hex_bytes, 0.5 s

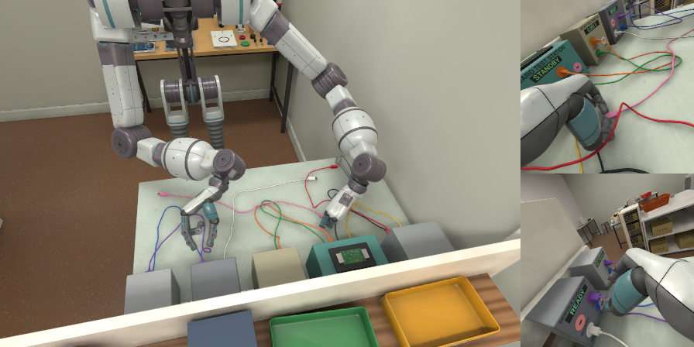R -141 820 424, 17 57 -80, -98 0 -20, 13, tips 21 35 153, 23 82 155, 9 54 93. L 282 944 587, -12 99 8, 53 0 85, 1, tips 24 -42 133, 28 -70 135, 9 -55 79. Base. Camera 943, 3 76 65, 100 -4 0

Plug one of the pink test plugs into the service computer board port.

80D8188C9800800800E3D800800800800800800800800800800800800800800800FFF800800800800800800800800800800800800
